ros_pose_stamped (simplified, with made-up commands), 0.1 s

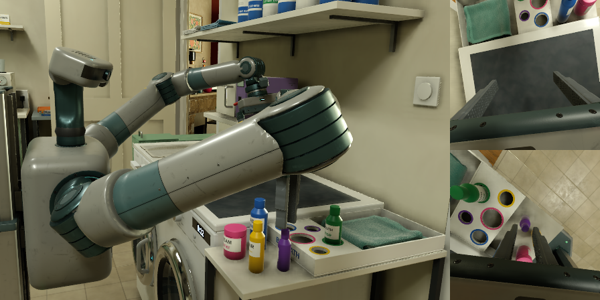R 497 -227 122, 0 -1 -100, -86 -51 1, 35. L 640 119 216, 14 -29 -94, -99 -1 -15, 128. Base. Camera 23 -977 452, 38 90 -19, 92 -38 3
right_pose: {position: {x: 0.4970, y: -0.2271, z: 0.1220}, orientation: {x: 0.868, y: -0.497, z: -0.001, w: 0.003}}
right_gripper: {position: 0.0347}
left_pose: {position: {x: 0.6400, y: 0.1195, z: 0.2164}, orientation: {x: 0.692, y: -0.703, z: 0.158, w: 0.053}}
left_gripper: {position: 0.1280}
base: {forward: 0.0000, left: 0.0000, turn_left: 0.000}

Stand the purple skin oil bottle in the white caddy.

right_pose: {position: {x: 0.4967, y: -0.2269, z: 0.0961}, orientation: {x: 0.868, y: -0.497, z: -0.001, w: 0.003}}
left_pose: {position: {x: 0.6402, y: 0.1192, z: 0.2163}, orientation: {x: 0.692, y: -0.703, z: 0.158, w: 0.053}}
